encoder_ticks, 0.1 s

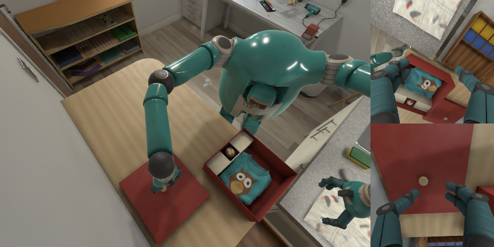R joints 92 58 -76 62 -83 91 59, 580 -320 109, -1 -1 -100, -82 58 0, 52, tips 0 -35 146, 12 34 147, -12 34 147. L joints 117 55 -97 74 -63 90 32, 535 198 213, -1 1 -100, 99 -13 -1, 91, tips 0 55 145, 12 -53 147, -12 -53 147. Torso joints 485. Base. Camera 692 -230 799, -48 -11 -87, -24 97 1
3099,2703,1180,2751,1104,3089,2721,52,0,-35,146,12,34,147,-12,34,147,3378,2673,947,2885,1329,3067,2412,91,0,55,145,12,-53,147,-12,-53,147,485,0,0,2048

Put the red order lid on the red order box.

3086,2685,1176,2701,1095,3074,2684,53,0,-35,146,12,34,147,-12,34,147,3378,2673,947,2885,1329,3067,2412,91,0,54,145,12,-53,147,-12,-53,147,485,0,0,2048
